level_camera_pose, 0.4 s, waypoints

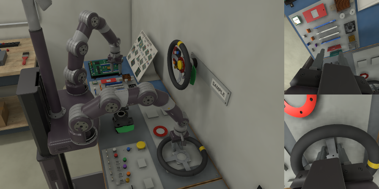R 223 1065 895, 0 100 1, 96 -1 28, 38. L -163 888 1417, 1 100 0, 97 -1 -24, 46. Base. Camera 1951, 1 61 79, 100 -2 0
R556766474500600501596499528038 L459722604501600500597499476046 B500500500

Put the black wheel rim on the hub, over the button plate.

R556765474500600501596499528000 L459722604501600500597500476046
